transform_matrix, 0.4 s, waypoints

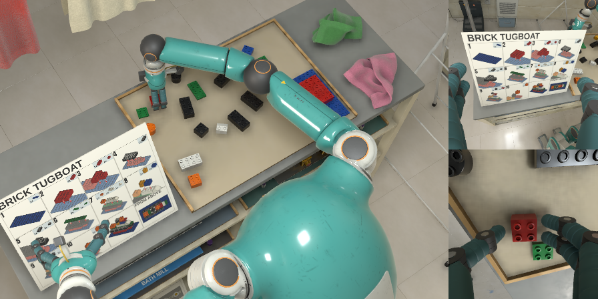R 663 -71 38, 0 1 -100, -90 44 1, 43, tips 0 -30 146, 12 29 147, -12 29 147. L 328 426 380, 73 -37 -58, -38 -92 11, 126, tips 0 75 145, 12 -74 147, -12 -74 147. Base. Camera -225 591 1720, 32 -36 -87, -68 -73 5
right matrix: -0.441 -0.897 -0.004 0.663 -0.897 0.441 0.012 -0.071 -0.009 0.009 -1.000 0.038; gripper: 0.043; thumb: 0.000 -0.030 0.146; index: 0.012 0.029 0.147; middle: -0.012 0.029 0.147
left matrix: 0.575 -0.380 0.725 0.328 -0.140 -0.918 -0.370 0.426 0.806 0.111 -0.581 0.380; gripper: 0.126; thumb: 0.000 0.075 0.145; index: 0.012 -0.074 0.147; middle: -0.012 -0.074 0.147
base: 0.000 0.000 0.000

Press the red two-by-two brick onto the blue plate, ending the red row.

right matrix: -0.444 -0.896 -0.004 0.663 -0.896 0.444 0.012 -0.071 -0.009 0.009 -1.000 0.031; gripper: 0.012; thumb: 0.000 -0.010 0.140; index: 0.012 0.013 0.143; middle: -0.012 0.013 0.144
left matrix: 0.575 -0.380 0.725 0.328 -0.140 -0.918 -0.370 0.426 0.806 0.111 -0.581 0.379
